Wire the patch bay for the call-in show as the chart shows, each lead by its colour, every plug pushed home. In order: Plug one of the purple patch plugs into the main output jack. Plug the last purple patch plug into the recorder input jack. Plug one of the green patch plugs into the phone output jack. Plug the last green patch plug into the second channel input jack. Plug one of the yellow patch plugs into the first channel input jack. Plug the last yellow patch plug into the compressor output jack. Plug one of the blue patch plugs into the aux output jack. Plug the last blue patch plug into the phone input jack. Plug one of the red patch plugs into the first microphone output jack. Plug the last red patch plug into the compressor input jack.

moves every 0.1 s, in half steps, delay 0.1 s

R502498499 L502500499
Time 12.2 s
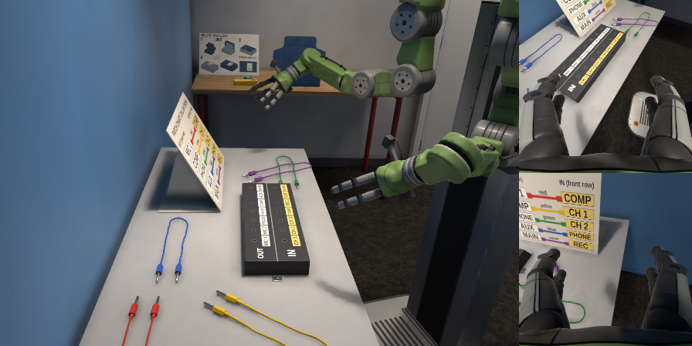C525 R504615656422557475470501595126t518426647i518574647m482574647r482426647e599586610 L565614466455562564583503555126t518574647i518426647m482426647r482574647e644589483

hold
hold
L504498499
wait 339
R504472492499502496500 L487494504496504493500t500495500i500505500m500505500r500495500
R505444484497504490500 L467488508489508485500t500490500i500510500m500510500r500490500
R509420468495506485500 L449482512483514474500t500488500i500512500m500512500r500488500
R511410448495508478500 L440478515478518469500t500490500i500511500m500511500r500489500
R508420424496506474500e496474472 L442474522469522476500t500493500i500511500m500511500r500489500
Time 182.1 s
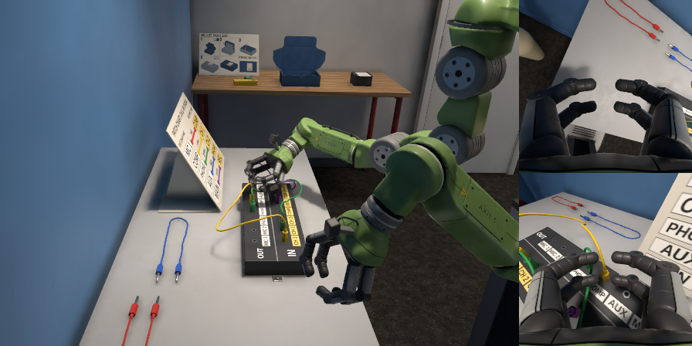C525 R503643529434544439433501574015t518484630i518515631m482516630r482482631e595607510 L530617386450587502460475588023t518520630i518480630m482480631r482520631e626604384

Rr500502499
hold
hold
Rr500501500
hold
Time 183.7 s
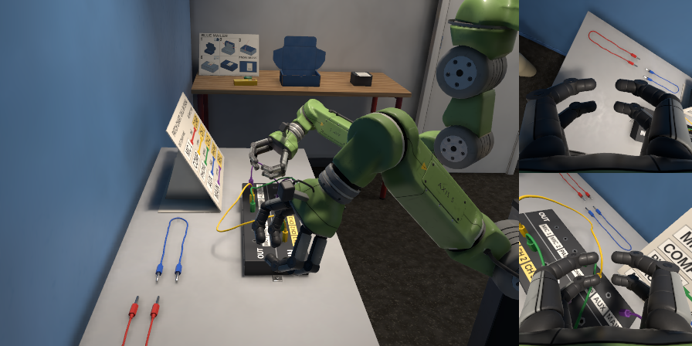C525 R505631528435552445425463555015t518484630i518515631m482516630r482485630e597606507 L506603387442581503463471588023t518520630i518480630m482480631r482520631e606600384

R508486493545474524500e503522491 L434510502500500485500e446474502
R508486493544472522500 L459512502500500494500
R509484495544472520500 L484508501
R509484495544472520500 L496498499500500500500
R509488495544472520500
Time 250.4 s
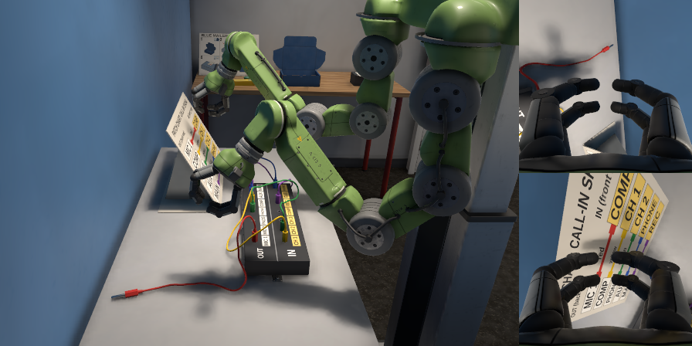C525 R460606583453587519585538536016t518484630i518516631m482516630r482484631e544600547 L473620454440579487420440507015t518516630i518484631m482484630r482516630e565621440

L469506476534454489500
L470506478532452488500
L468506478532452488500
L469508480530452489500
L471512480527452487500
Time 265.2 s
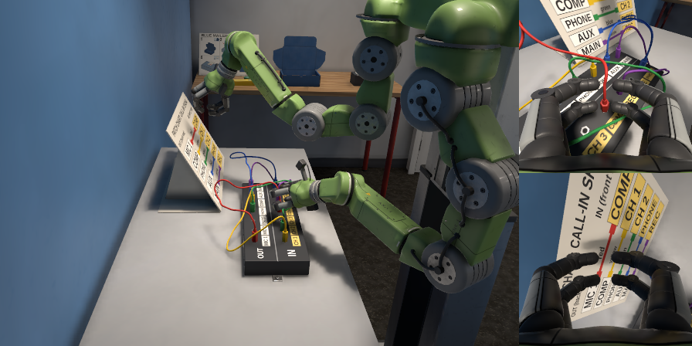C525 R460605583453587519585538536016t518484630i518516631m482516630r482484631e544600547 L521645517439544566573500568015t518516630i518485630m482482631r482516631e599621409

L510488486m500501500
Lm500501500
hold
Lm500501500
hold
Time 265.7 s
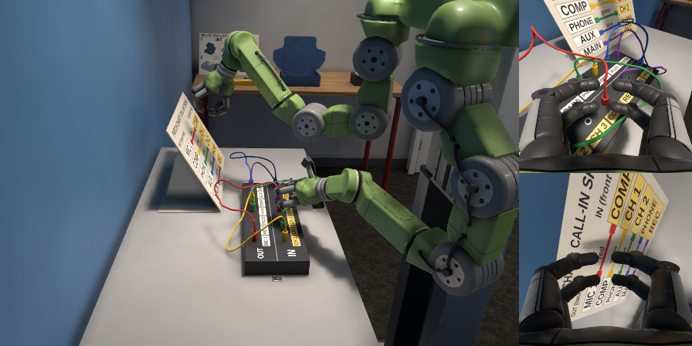C525 R460605583454587519585538536016t518484630i518516631m482516630r482484631e543600547 L523642514439544566573500568015t518516630i518485630m482484631r482516631e600620406

L503486497t500506500i500494500m500494500r500506500
L501462491t500507500i500492500m500491500r500507500
L498434486m500490500
L497410484m500496500
L494396481497498499500
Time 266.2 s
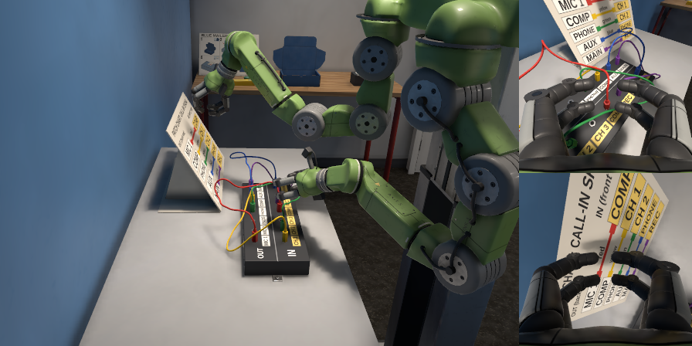C525 R460605582453587519585538536016t518484630i518516631m482516630r482484631e544600547 L523633512439544566573500568028t518522630i518478630m482476631r482522631e601618406

L493394479495498497500m500502500e492496528
L486396475493498498500e488500542
L479398467489498497500m500501500
R502498499 L468404458484496495500
L459416448481494493500
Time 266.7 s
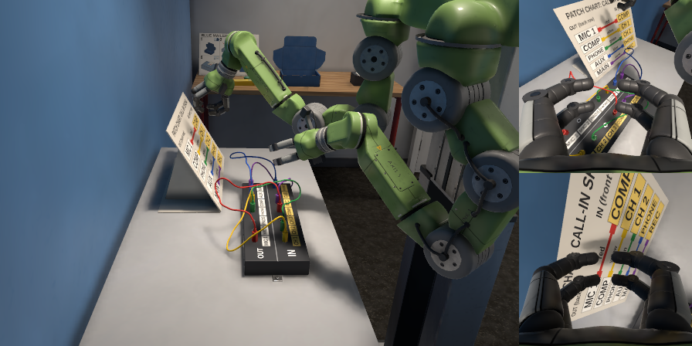C525 R460605583454587519585538536016t518484630i518516631m482516630r482484631e544600547 L519606505439549562572503569030t518523630i518477630m482477631r482523631e600616414

L447430439481494493500
L441448430481494493500
L433464425479494494500
L429478421479494492500e444472541
Re500500500 L429490421479494492500e435480533
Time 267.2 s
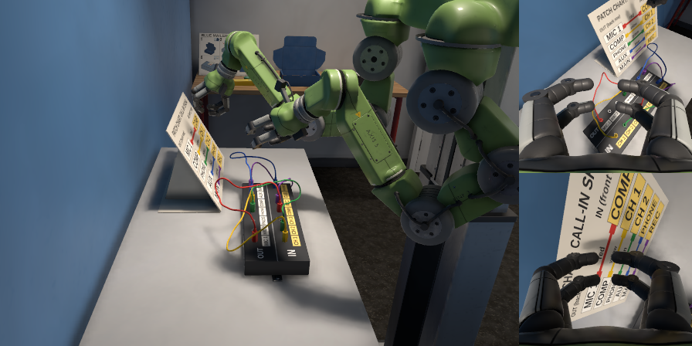C525 R460605583453587519585538536016t518484630i518516631m482516630r482484631e544600547 L505592489440562551570510571030t518523630i518477630m482477631r482523631e590607429

L428496422477494493500e426486525
L428500422477492493500e422488518
Re500502500 L428500422477492494500e424484511
L431502421477492494500
L438502415475492493500
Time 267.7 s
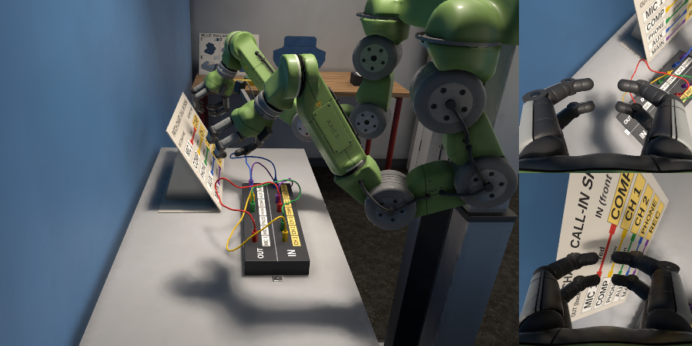C525 R460605583453586519585538536016t518484630i518516631m482516630r482484631e544600547 L483592466443575532567520572030t518523630i518477630m482477631r482523631e571603435

L447502410475492493500
L456502405475492495500
L465504402477492494500
L476504396477494494500e464492484
L488502395477494494500e471496482
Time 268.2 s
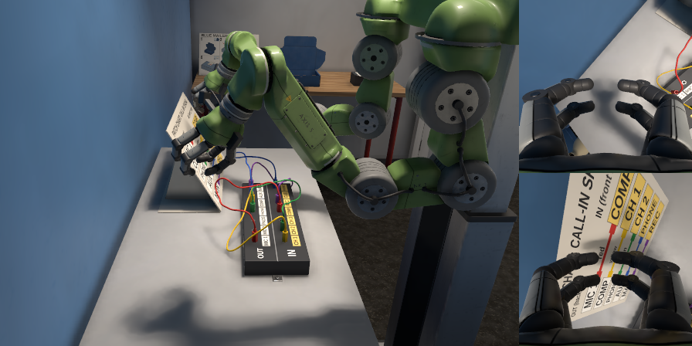C525 R460605583453587519585538536016t518484630i518516631m482516630r482484631e544600547 L471593443447583514565530570030t518523630i518477630m482477631r482523631e559595432

L499502396477492494500
L512502396477492494500
L522504395477494494500
L527506397480494496500
L527508397482494495500
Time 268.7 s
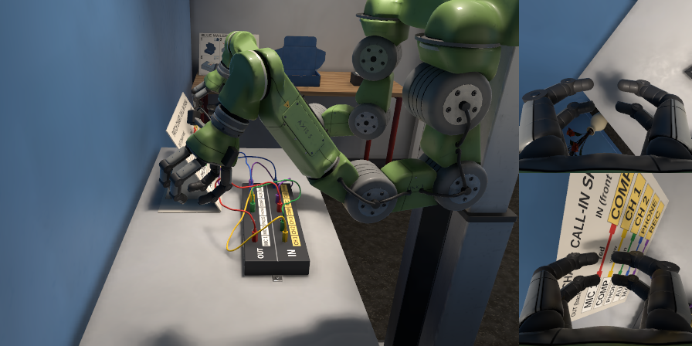C525 R460605583453587519585538536016t518484630i518516631m482516630r482484631e544600547 L472593412452587493563541566030t518523630i518477630m482477631r482523631e555594427

L527514397482494495500
L525520398482496495500
L521532407486496496500
L515542422491496499500
L509544441494496500500
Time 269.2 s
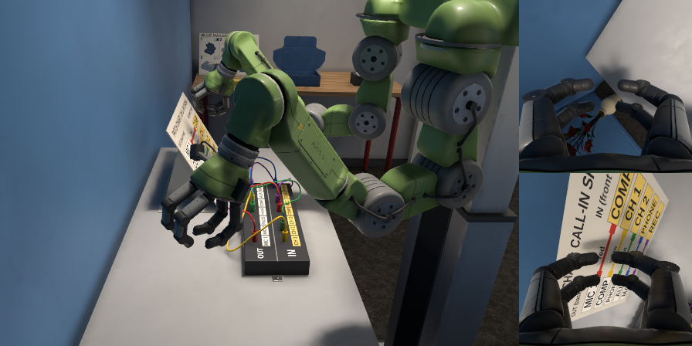C525 R460605582454587519585538536016t518484630i518516631m482516630r482484631e543600547 L478600386456587479562547563030t518523630i518477630m482477631r482523631e557598420

L503538463
L501526483
L501512496
hold
hold
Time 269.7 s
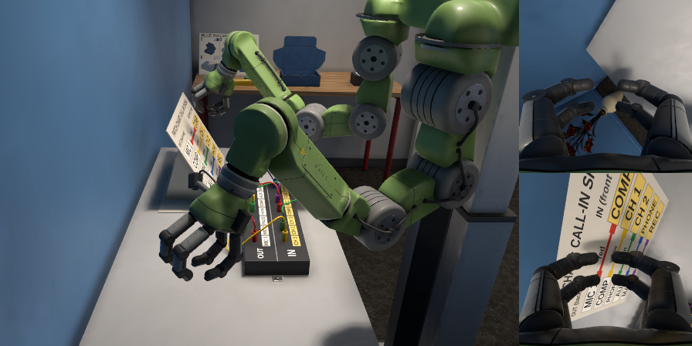C525 R460605582454587519585538536016t518484630i518516631m482516630r482484631e543600547 L478607379456587477562548562030t518523630i518477630m482477631r482523631e558603418

hold
hold
hold
hold
hold
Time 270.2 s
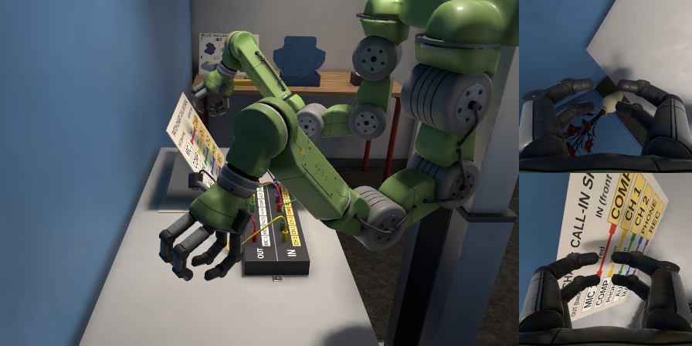C525 R460605582454587519585538536016t518484630i518516631m482516630r482484631e543600547 L478607379456587477561548562030t518523630i518477630m482477631r482523631e558604418

hold
hold
hold
hold
hold
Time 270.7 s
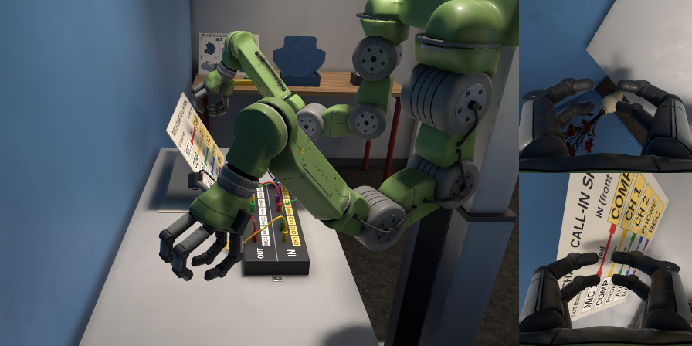C525 R460605582454587519585538536016t518484630i518516631m482516630r482484631e543600547 L478607379456587477561548562030t518523630i518477630m482477631r482523631e558604418

done
